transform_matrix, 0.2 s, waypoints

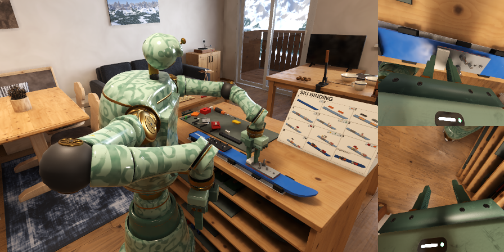R 282 -372 129, 0 0 -100, 17 98 0, 54. L 481 29 64, 0 0 -100, 70 -71 0, 27. Base. Camera 321 -848 653, -12 89 -44, 99 11 -4
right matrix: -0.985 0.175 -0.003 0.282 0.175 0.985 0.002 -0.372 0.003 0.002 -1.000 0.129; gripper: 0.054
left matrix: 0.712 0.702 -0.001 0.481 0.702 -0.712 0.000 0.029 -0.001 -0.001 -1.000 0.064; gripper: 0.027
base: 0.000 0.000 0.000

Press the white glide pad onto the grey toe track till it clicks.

left matrix: 0.712 0.702 -0.002 0.481 0.702 -0.712 -0.001 0.029 -0.002 -0.001 -1.000 0.059; gripper: 0.000
